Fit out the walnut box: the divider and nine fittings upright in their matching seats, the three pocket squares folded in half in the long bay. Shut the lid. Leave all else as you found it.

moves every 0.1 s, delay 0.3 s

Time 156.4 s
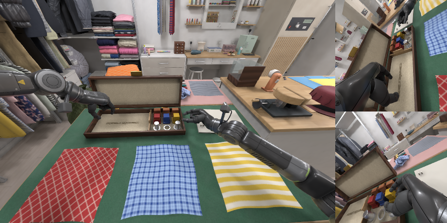C540 R525595356408531523526505597017t515524624i515569625m506543574r490540566l479539559e617592265 L429586348490598514421501439026t515481624i515425625m506457574r490460566l479461559e386513261 E497530

R525483512494516494500
R528487513494517494500t500499500
R530493513494517494500i499501500
R534498514494517494500
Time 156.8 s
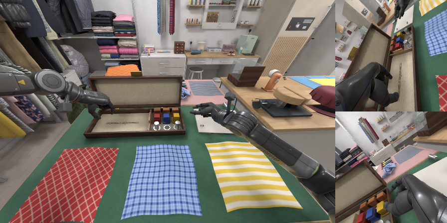C540 R536588361418541540548510587019t515523624i516570625m506543574r490540566l479539559e617589267 L429586348490598514421501439026t515481624i515425625m506457574r490460566l479461559e386513261 E497530

R536501514494516494500
R537503515494516494500t500499500i500501500
R537504515494517495500e496493508
R537505515494517494500t500499500i500501500e495492510
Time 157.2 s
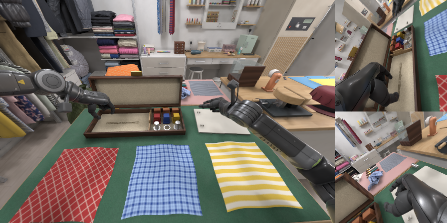C540 R549585368434551554568513572020t515523624i515571625m506543574r490540566l479539559e616586271 L429586348490598514421501439026t515481624i515425625m506457574r490460566l479461559e386512260 E497530

R536504514494516494500
R536504515494516494500t500499500i500501500
R537504516494517494500
R537505515494517494500t500499500
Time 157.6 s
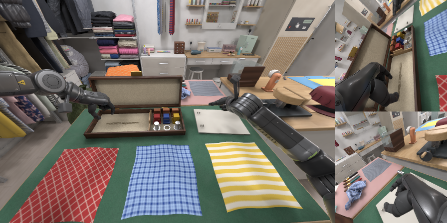C540 R566588375452561563584512552021t515522624i515572625m506543574r490540566l479539559e615584274 L429586348490598514421501439026t515481624i515425625m506457574r490460566l479461559e386513261 E497530

R537504515494517494500
R536504515494517494500t500499500i500501500e487491517
R536504516494517494500
R532508517495515495500
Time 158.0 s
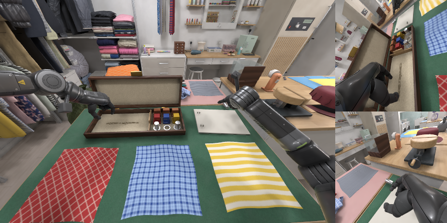C540 R582591382473570566595509530022t515521624i515573625m506543574r490540566l479539559e611582279 L429586348490598514421501439026t515481624i515425625m506457574r490460566l479461559e386513260 E497530

R524515518496511496500
R514520518498507497500
R506523517
R500520513
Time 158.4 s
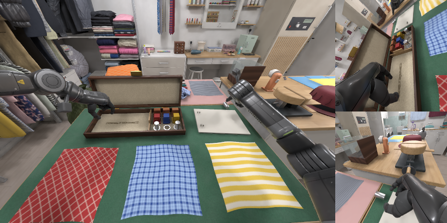C540 R598594388494577563600503506023t515520624i515574625m506543574r490540566l479539559e605578286 L429586348490598514421500439026t515481624i515425625m506457574r490460566l479461559e386512260 E497530

R499515509
R499508505
R500503501
hold
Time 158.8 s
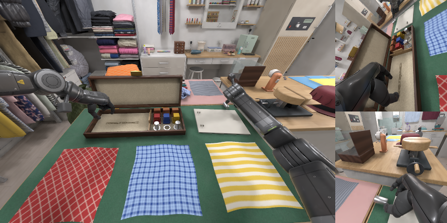C540 R602604396500579561600500500023t515520624i515574625m506543574r490540566l479539559e597580291 L429586348490598514421500439026t515481624i515425625m506457574r490460566l479461559e386512260 E497530

hold
hold
R500500502498500500500
R499502506497500500500
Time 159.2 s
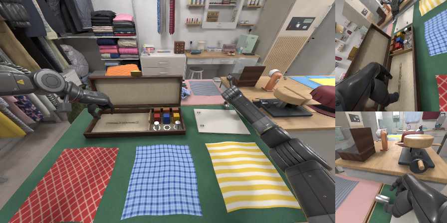C540 R602605397500579562600500500023t515520624i515574625m506543574r490540566l479539559e597580291 L429586348490598514421501439026t515481624i515425625m506457574r490460566l479461559e386512260 E497530

R499504511495501500500
R499507514493501500500
R499511511494501500500t501501500i500499500
R499513506497501500500
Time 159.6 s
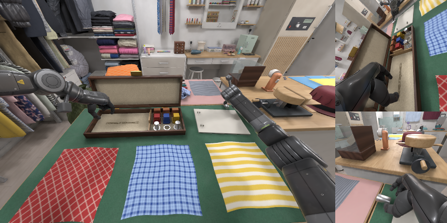C540 R602606399500581559600500500023t515520624i515574625m506543574r490540566l479539559e595580293 L429586348490598514421501439026t515481624i515425625m506457574r490460566l479461559e386512260 E497530

R500511502t500505499i500496499m500500499r500500499
R500507501t499500500i500499500m500501500r500500501
Rt500499500m500500501
Rm500500501r500500501
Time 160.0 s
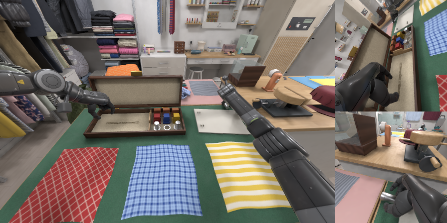C540 R602612403500585553600501498022t515521624i515573625m506543574r490540566l479539559e586576298 L429586348490598514421501439026t515481624i515425625m506457574r490460566l479461559e386512260 E497530

hold
R501499498
hold
Rt500504500i500495500
hold
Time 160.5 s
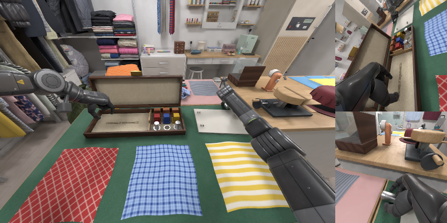C540 R602613403500585553600501498022t515521624i515573625m506543574r490540566l479539559e584577299 L429586348490598514421501439026t515481624i515425625m506457574r490460566l479461559e386512260 E497530

Rt500504500i500495500
Rt500503500i500495500
Rt500503500i500495500
Rt500503500i500495500
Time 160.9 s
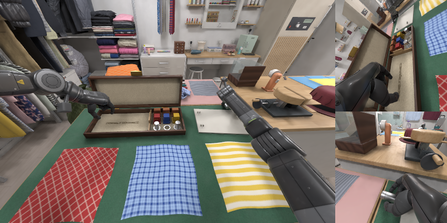C540 R602613403500585553600501498017t515524624i515569625m506543574r490540566l479539559e585577299 L429586348490598514421501439026t515481624i515425625m506457574r490460566l479461559e386512260 E497530

Rt500501500
Rt500503499i500496498m500500499r500500499
Rt500507499i501493498m500500497r500500497l500500498
Rl501500497
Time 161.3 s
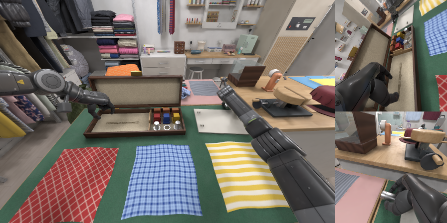C540 R602613403500584553600501498013t515526624i515565626m506543574r490540566l479539559e585577299 L429586348490598514421501439026t515481624i515425625m506457574r490460566l479461559e386512260 E497530

Rm500500497r500500497
Rt501507498i501493498m500500497r500500497l501501497
Rm500500497
Rm500500497r500500497l500500498
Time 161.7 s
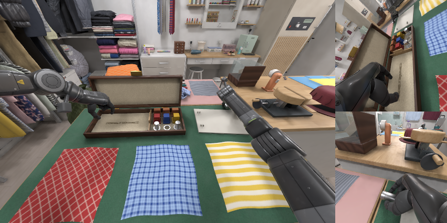C540 R602613403500585553600501498012t515527624i516563625m506544572r490540564l479539557e585577299 L429586348490598514421501439026t515481624i515425625m506457574r490460566l479461559e386512260 E497530

Rm500500497r500500497l500500498
R500498499
R500493498m500500497r499501498l500501499
R499486497
R499478496500499500500
R498475494499497500500e509490498
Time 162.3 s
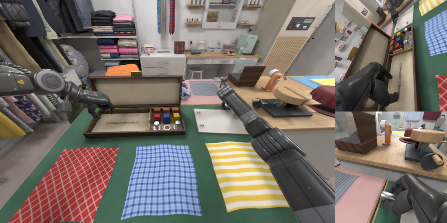C540 R602613403500585553600501498012t515527624i516563625m507544567r491540559l479540553e585577299 L429586348490598514421501439026t515481624i515425625m506457574r490460566l479461559e386512260 E497530

R497480490500492500500i500494499m500501499r500502499l500501499e521497491
R497488485500487500500
R496497481500483500500
R495498480500481500500
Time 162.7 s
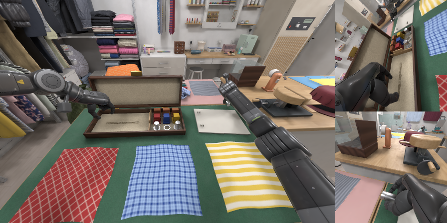C540 R601606402500585553600500500012t515527624i516563625m507544565r490541558l479541553e587575298 L429586348490598514421501439026t515481624i515425625m506457574r490460566l479461559e386512260 E497530

R495500479500481501500
R495499480500481501500
R494499480500481500500
R494499480500480500500
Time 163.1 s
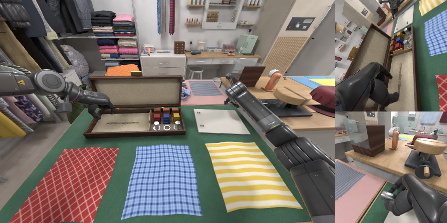C540 R599603395488585552597500522012t515527624i515563626m507545564r490543557l478542552e601578289 L429586348490598514421501439026t515481624i515425625m506457574r490460566l479461559e386512260 E497530

R494499480500480501500
R495499481500481501500
R495498481500481500500e519494479
R494499480500481500500e518492479
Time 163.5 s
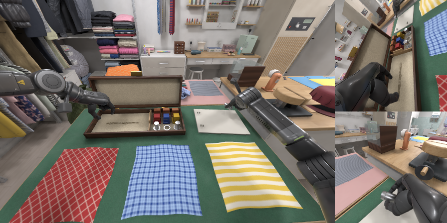C540 R596604387475585547588500548012t515527624i515564626m507545564r490543557l478542552e612580279 L429586348490598514421501439026t515481624i515425625m506457574r490460566l479461559e386513260 E497530

R494499481500481501500
R494499481500481501500
R494498481500481500500
R494499481500480500500
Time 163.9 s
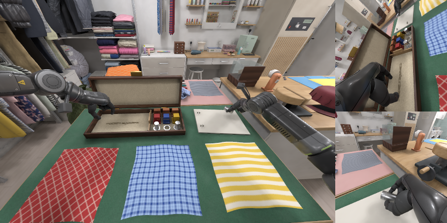C540 R593604379463585538571500570012t515527624i515564626m507545564r490543557l478542552e620579270 L429586348490598514421501439026t515481624i515425625m506457574r490460566l479461559e386513261 E497530

R494498481500481501500
R494498481500481501500
R494498482500482500500
R494500484500484500500
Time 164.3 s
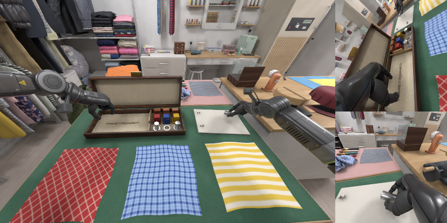C540 R590604371454585526549500587012t515527624i515564626m507545564r490543557l478542552e625576263 L429587348490598514421501439026t515481624i515425625m506457574r490460566l479461559e386513261 E497530

R496507489500488500500
R498513494500493500500
R499513497
R499510498
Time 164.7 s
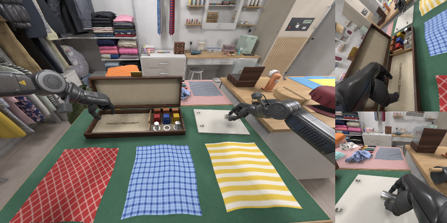C540 R587604364448584513525500597012t515527624i515564626m507545564r490543557l478542552e628575258 L429586348490598514421501439026t515481624i515425625m506457574r490460566l479461559e386513261 E497530

R499504499
hold
hold
R500499499
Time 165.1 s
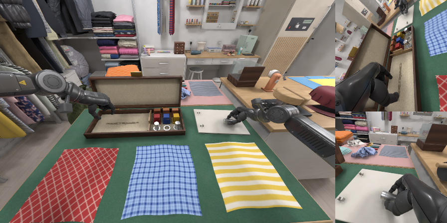C540 R587609362447584510519500598012t515527624i515564626m507545564r490543557l478542552e628576257 L429587348490598514421500439026t515481624i515425625m506457574r490460566l479461559e386513261 E497530

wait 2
R500500499
R499502499
R499502499
R499501499
hold
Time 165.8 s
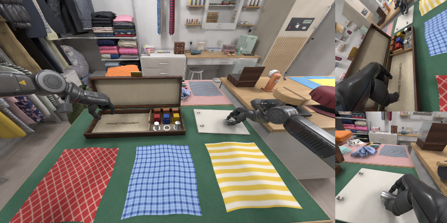C540 R587610362447584510519500598012t515527624i515564626m507545564r490543557l478542552e628577257 L429586348490598514421500439026t515481624i515425625m506457574r490460566l479461559e386513261 E497530

hold
Rt500503500i501496499
Rt500499500i500499500
Ri500501500
Rt500499500i499502500
Rt500498500i500503500
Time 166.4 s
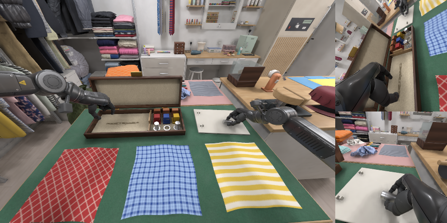C540 R587611362447584510519500598012t515527624i515564626m507545564r490543557l478542552e628577257 L429587348490598514421500439026t515481624i515425625m506457574r490460566l479461559e386513261 E497530

Rt500497500i500503500
Rt500495500i500507500m500500502r500500502l500499501
Rt500497500m500501504l501498505
Rt500499500m500498508r500497504
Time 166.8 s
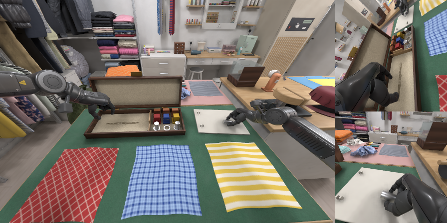C540 R587611362447584510519500598015t515525624i515566626m507545564r490543557l478542552e628577257 L429587348490598514421500439026t515481624i515425625m506457574r490460566l479461559e386513261 E497530

Rm500499507r500499504l500499502
Rl500500502
Ri500499499m500500502r500500502
Rm500500502r500500502
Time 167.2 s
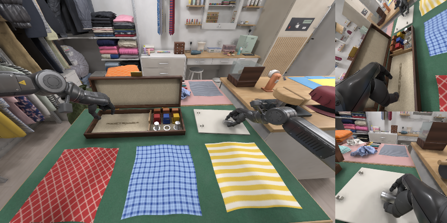C540 R587611362447584510519500598022t515521624i515572626m507545568r490542560l479540556e628577257 L429586348490598514421500439026t515481624i515425625m506457574r490460566l479461559e386513261 E497530

Rr500500502l500500502
Rr500500502
hold
R499499499500500498500r500499501l501500501
R498498500499500495500
R497497500498500492500
